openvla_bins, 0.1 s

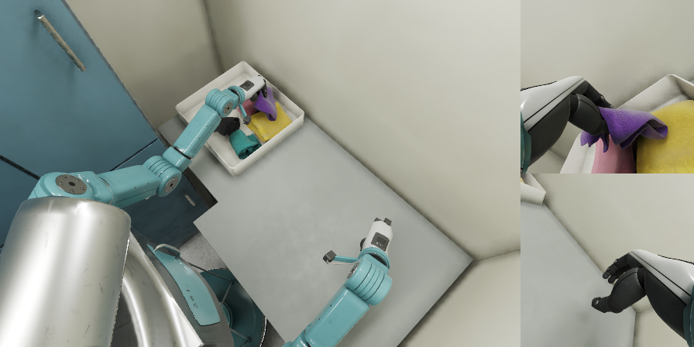R 295 171 785, 19 26 95, 55 -83 12, 45, tips 15 17 125, 21 77 126, 4 77 125. L 12 -282 1053, 35 5 94, -53 84 15, 6, tips 1 -28 124, 21 -45 124, 2 -53 128. Base. Camera 1744, -7 -43 -90

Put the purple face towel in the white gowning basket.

128 128 128 128 128 128 119 128 128 128 128 128 128 128 128 128 125 132 130 127 127 129 0 128 128 128 128 128 128 128 128 128 128 128 128
